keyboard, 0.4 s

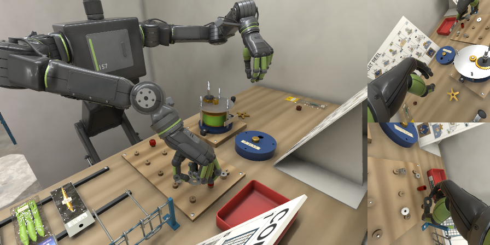R 2 364 352, -10 96 -26, 99 6 -16, 14, tips 17 26 107, 17 66 108, 6 44 67, -10 41 60, -21 40 54. L 219 236 708, 1 100 1, -29 -1 96, 20, tips 15 -29 124, 24 -64 125, 6 -64 125, -10 -40 66, -21 -39 60. Base. Camera 408, -3 49 87, 100 7 0

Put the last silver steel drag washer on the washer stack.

R> d5 r77 w24 i3 e1 l1 x2
